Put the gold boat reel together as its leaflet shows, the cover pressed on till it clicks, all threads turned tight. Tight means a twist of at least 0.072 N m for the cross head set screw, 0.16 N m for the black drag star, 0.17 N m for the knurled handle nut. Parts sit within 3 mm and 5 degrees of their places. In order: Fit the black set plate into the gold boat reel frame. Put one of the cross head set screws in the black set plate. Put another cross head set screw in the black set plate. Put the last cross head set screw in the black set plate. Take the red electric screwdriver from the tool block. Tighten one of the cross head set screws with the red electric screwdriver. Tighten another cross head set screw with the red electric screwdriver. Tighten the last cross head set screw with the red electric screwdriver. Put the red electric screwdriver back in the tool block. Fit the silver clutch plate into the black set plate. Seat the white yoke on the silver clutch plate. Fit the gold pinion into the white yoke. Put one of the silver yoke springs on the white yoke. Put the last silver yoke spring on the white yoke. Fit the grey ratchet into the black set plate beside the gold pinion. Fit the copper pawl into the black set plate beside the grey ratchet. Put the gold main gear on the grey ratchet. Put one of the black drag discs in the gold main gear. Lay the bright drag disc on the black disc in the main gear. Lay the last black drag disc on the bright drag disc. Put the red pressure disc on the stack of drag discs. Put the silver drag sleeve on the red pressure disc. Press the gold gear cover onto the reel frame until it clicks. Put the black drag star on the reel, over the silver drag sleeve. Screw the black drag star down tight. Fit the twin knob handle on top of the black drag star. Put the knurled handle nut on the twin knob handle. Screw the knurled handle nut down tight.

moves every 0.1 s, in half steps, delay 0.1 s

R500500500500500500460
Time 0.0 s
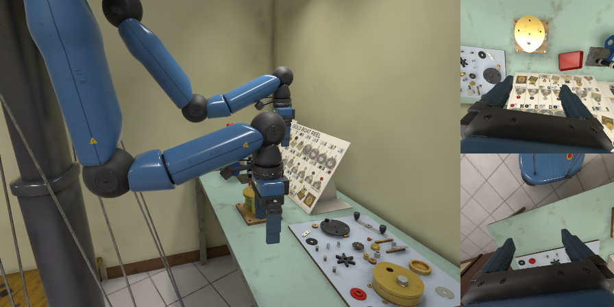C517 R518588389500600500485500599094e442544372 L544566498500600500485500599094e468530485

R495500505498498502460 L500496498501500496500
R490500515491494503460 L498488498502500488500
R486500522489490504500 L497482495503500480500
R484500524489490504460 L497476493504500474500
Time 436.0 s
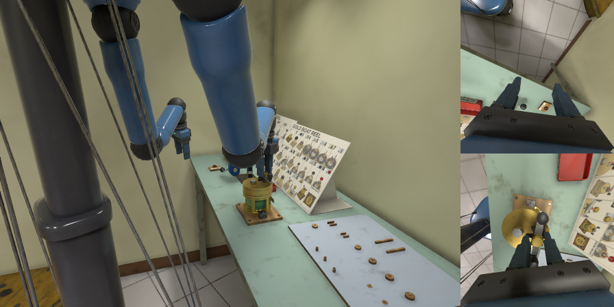C517 R528592485500600500574500567029e506544408 L441593550502599514440490579064e429557465

R501500498500394500500
R500500500500394500500
R500498500500394500500
R500498500500392500500
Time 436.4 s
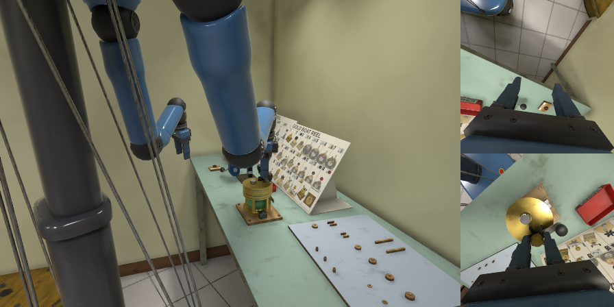C517 R528592485500600500491500600029e506544408 L441593550502599514440490579064e429557465

R500500500500394500500
R500500500500394500500
R500498500500394500500
R498498499500394500500
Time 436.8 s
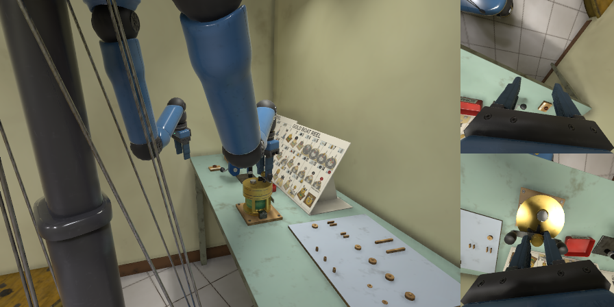C517 R528592485500600500427500568029e506544408 L441593550502599514440490579064e429557465

R498500499500394500500
R500500500500394500500
R500500500500392500500
R500500500500394500500
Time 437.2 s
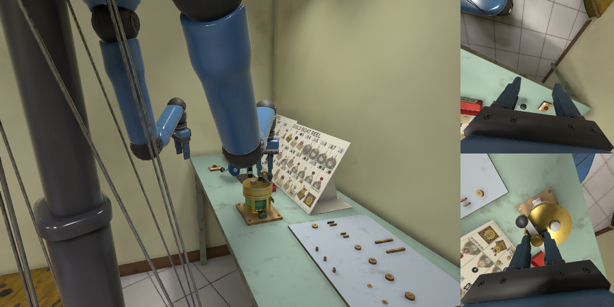C517 R528592485500600500400500493029e506544408 L441593550502599514440490579064e429557465

R500500500500394500500
R500498500501394498500
R500498500501394498500
R499500497500394500500
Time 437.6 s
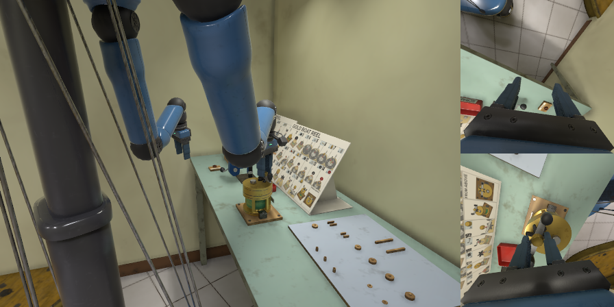C517 R528592485500600500446500416029e506544408 L441593550502599514440490579064e429557465

R501500498500394500500
R500498500500392500500
R500498500500392500500
R500500500500400500500
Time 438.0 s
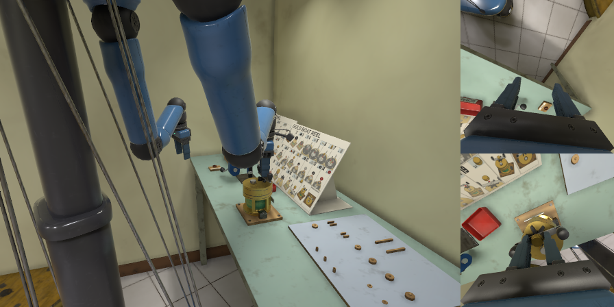C517 R528592485500600500525500403029e506544408 L441593550502599514440490579064e429557465

R500500500500424500500
R500500500500452500500
R498500499500478500500
hold
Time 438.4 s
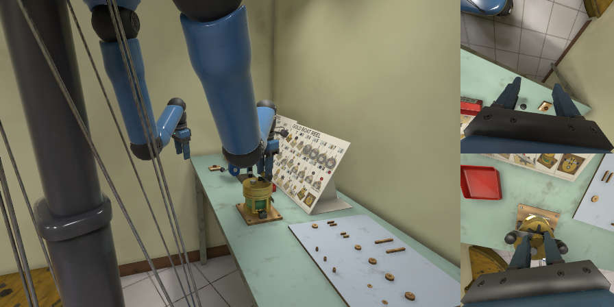C517 R528592485500600500569500427029e506544408 L441593550502599514440490579064e429557465

hold
R500498500500500500471
hold
hold
hold
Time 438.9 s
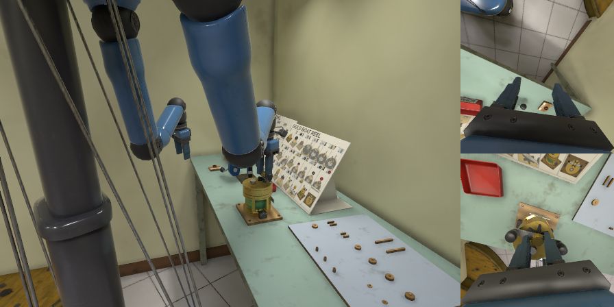C517 R528592484500600500570500428023e506544408 L441593550502599514440490579064e429557465

R500500500
hold
R500500500500508500500
R500500500500542500500
R500500500500578500500
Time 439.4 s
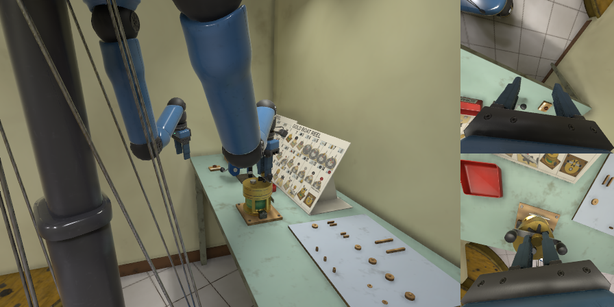C517 R528592484500600500568500426023e506544408 L441593550502599514440490579064e429557465

R500500500500594500500
R500500500500598500500
R500500500500598500500
R500500500500598500500
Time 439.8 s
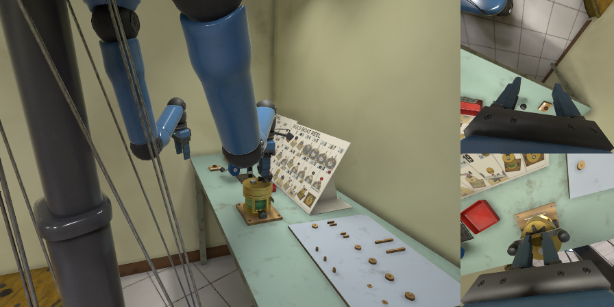C517 R528592484500600500507500400023e506544408 L441593550502599514440490579064e429557465

R500500500500598500500
R500500500500598500500
R500500500500598500500
R500500500500598500500
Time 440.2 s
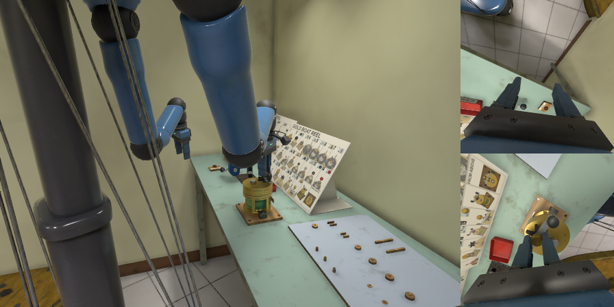C517 R528592485500600500430500429023e506544408 L441593550502599514440490579064e429557465

R500500500500598500500
R500500500500598500500
R500500500500598500500
R500500500500598500500
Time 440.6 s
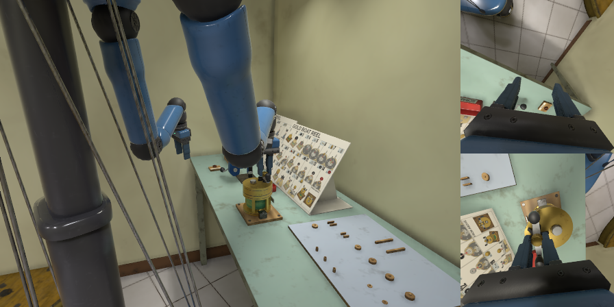C517 R528592485500600500401500488023e506544408 L441593550502599514440490579064e429557465

R500500500500598500500
R500500500500598500500
R500500500500598500500
R500500500500598500500
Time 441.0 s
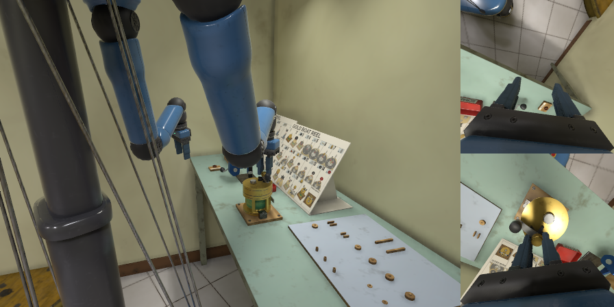C517 R528592485500600500419500559023e506544408 L441593550502599514440490579064e429557465

R500500500500598500500
R500500500500594500500
R498500499500570500500
R498500499500544500500
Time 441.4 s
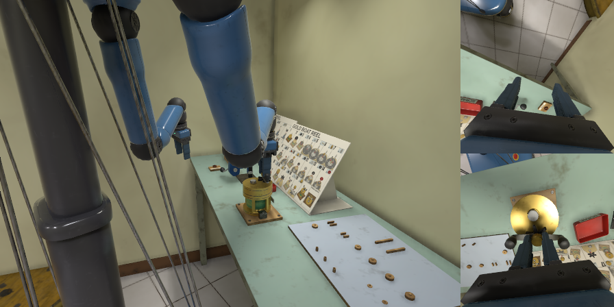C517 R528592485500600500480500598022e506544408 L441593550502599514440490579064e429557465

R498500499500536500500
R498500499500534500500
R500500500500532500500
R500500500500530500500
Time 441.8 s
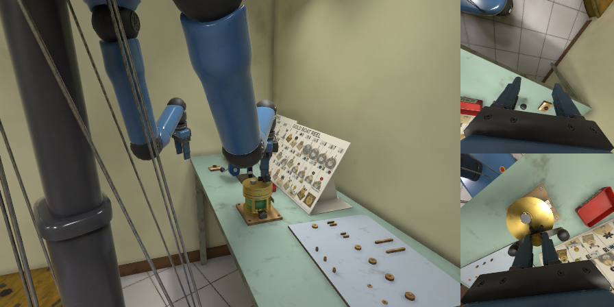C517 R528592484500600500511500599022e506544408 L441593550502599514440490579064e429557465

R500500500500520500500
hold
hold
R500500500500524500500
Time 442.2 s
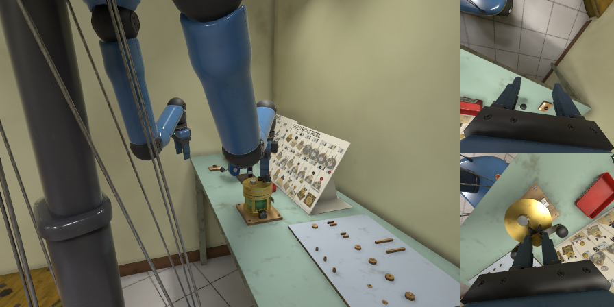C517 R528592484500600500525500597022e506544408 L441593550502599514440490579064e429557465

R500500500500544500500
R500500500500532500500
R500500500500512500500
hold
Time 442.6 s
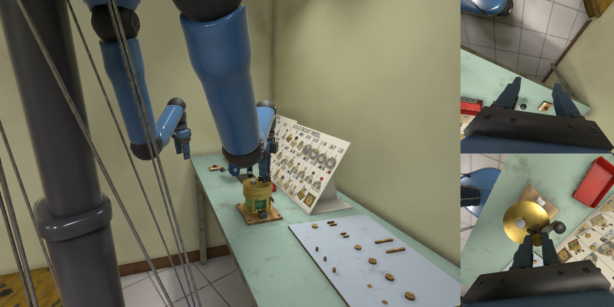C517 R528592484500600500543500590022e506544408 L441593550502599514440490579064e429557465

hold
R500500500500526500500
R500500500500546500500
R500500500500532500500
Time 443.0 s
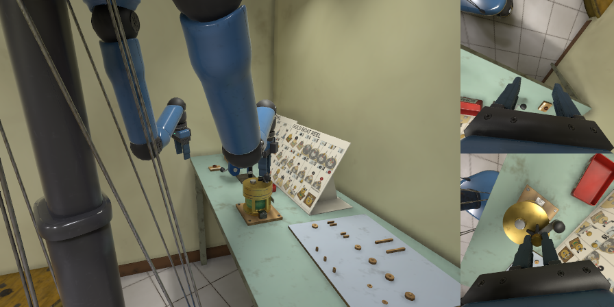C517 R528592484500600500551500586022e506544408 L441593550502599514440490579064e429557465

R500500500500512500500
hold
hold
R500500500500526500500
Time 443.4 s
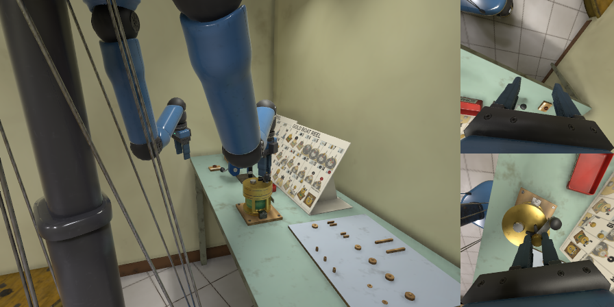C517 R528592484500600500562500579022e506544408 L441593550502599514440490579064e429557465

R500500500500546500500
R500500500500532500500
R500500500500512500500
hold
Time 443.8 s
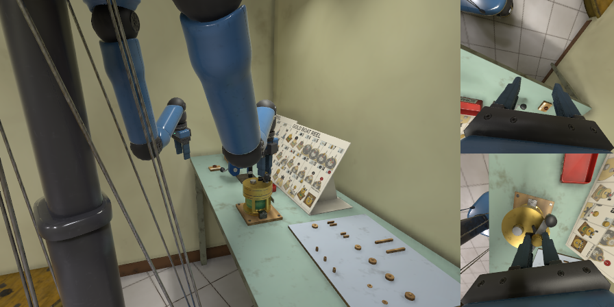C517 R528592485500600500577500564023e506544408 L441593550502599514440490579064e429557465

hold
R500500500500502500510
R500500500500502500506
hold
hold
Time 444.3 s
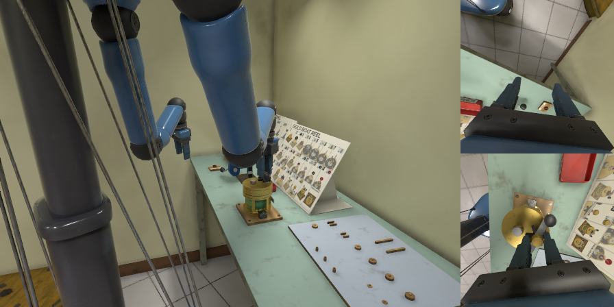C517 R528592485500600500577500563033e506544408 L441593550502599514440490579064e429557465

R500500500500490500500
R500500500500470500500
R498498499500466500540
R498498499500482500540
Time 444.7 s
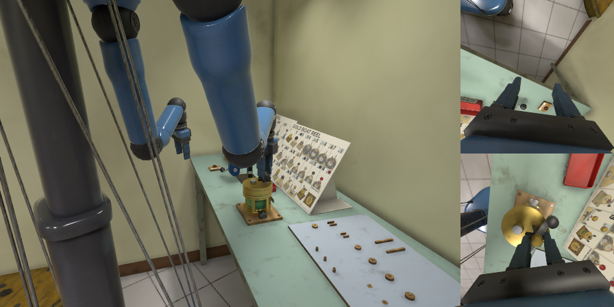C517 R528593485500600500568500574029e506544409 L441593550502599514440490579064e429557465

R500500500500496500540
R500500500500500500540
R500500500500502500536
hold
